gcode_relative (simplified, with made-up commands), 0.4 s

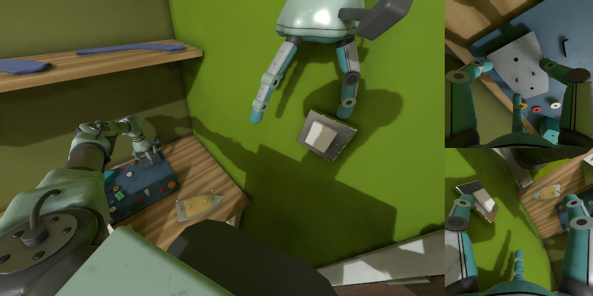R 383 22 555, 0 0 -100, 0 100 0, 142, tips 0 -82 147, 71 41 147, -71 41 147. L 453 662 33, 0 0 -100, -44 -90 0, 85, tips 0 45 148, 42 -31 147, -44 -30 147. Base. Camera 113 26 679, 64 31 -70, 42 -91 -1

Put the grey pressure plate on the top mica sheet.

T2 G91 G1 X0.2 Y-0.7 Z21.9 A0.0 B0.0 C0.0 S70.6
